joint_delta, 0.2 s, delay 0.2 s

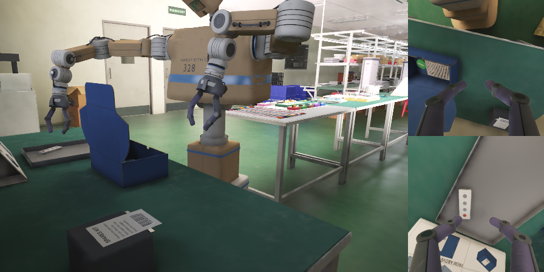R joints 96 68 -112 78 -61 7 -3, 419 -530 898, 21 7 -97, -26 97 1, 51, tips 0 -35 146, 0 33 146. L joints 97 32 -87 130 -83 -7 98, 350 155 993, 24 -18 -95, 3 98 -17, 34, tips 0 25 146, 0 -25 147. Torso joints 534. Base. Camera 1079 651 1159, -81 -53 -23, -55 83 1

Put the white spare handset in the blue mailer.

R493477491418509523487501t500501500i500500500 L501501501501499502501500i500500500 B500500500
